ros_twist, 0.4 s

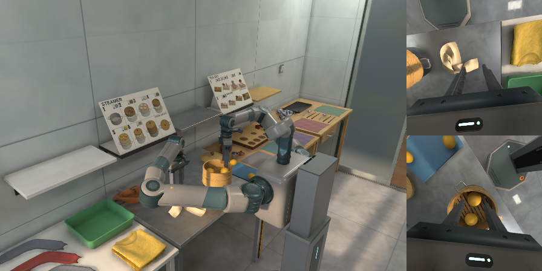R 465 -84 219, 0 0 -100, -73 68 0, 60. L 500 278 198, -1 0 -100, -4 100 0, 50. Base. Camera -549 1257 1126, 61 -68 -40, -74 -67 1

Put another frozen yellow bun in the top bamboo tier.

right_twist: {linear: {x: -0.007, y: -0.037, z: 0.019}, angular: {x: 0.00, y: 0.01, z: -0.01}}
right_gripper: {position: 0.070}
left_twist: {linear: {x: 0.000, y: 0.001, z: 0.000}, angular: {x: 0.00, y: 0.00, z: 0.00}}
left_gripper: {position: 0.050}
cmd_vel: {linear: {x: 0.000, y: 0.000}, angular: {z: 0.000}}
